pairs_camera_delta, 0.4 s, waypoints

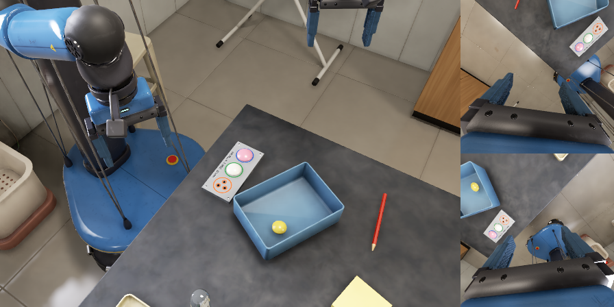R -161 -11 706, 8 65 75, -92 34 -20, 94. L 205 -220 771, 4 64 77, -100 -1 5, 94. Camera 1543, 0 -61 -79

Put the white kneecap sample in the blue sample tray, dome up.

R: position x=+0 y=+6 z=+7 | L: position x=+0 y=+5 z=+7
